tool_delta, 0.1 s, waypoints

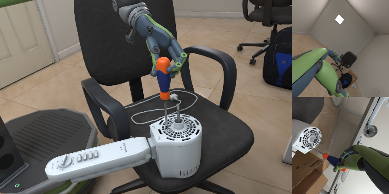R -6 221 498, -18 32 -93, 97 23 -11, 21, tips 28 47 145, 23 88 145, 6 80 147. L -294 -27 1281, 96 27 -11, -15 12 -98, 118, tips 15 27 141, 23 -110 144, 6 -110 144. Camera 987, -5 52 86, 100 10 0

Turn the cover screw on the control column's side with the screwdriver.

R501501501501501501486t500539486i499475496m500483496 L499500500500500500500
